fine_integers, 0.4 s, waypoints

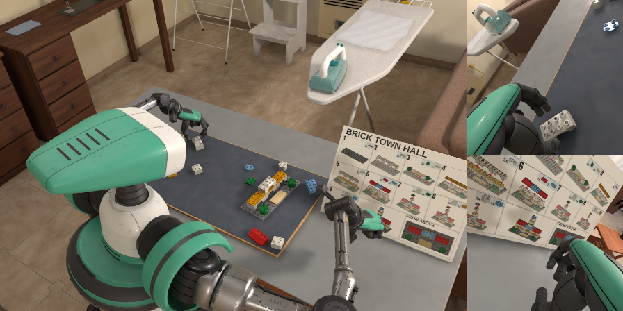R 558 -290 102, 0 0 -100, 98 -22 0, 19, tips 17 23 106, 17 70 108, 6 43 74, -10 40 66, -21 39 60. L 546 499 60, 0 1 -100, -94 35 0, 43, tips 15 -18 124, 24 -76 125, 6 -76 125, -10 -40 66, -21 -39 59. Base. Camera -217 -744 1148, 46 61 -64, 75 -65 -8
55799,-28958,10191,24475,19672,74,1856,1715,2328,10631,1682,7021,10809,626,4346,7407,-953,4043,6647,-2144,3917,5998,54641,49909,6043,-17813,25794,70,4344,1516,-1779,12404,2351,-7629,12529,591,-7617,12487,-970,-3998,6566,-2098,-3936,5939,0,0,0

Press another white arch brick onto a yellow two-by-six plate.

55802,-28948,10175,24474,19673,70,1878,1757,2277,10665,1688,7090,10805,621,4339,7479,-955,4044,6657,-2131,3918,6004,54672,49792,6066,-17804,25829,90,4390,1525,-1771,12405,2345,-7656,12525,591,-7607,12487,-974,-3989,6565,-2160,-3938,5971,4,3,0
